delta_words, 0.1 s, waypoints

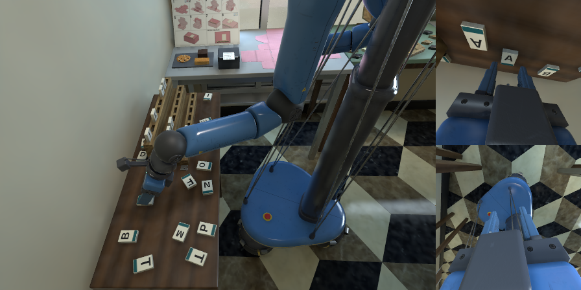R 259 685 946, -7 100 2, 80 4 59, 44. L -242 591 368, -50 87 -1, 2 0 -100, 44. Base. Camera 1489, -4 73 68, 100 5 0

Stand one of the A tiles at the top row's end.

R right 0 tipaway 0 L left 1 down 18 away 1 tipaway 0 B500500500
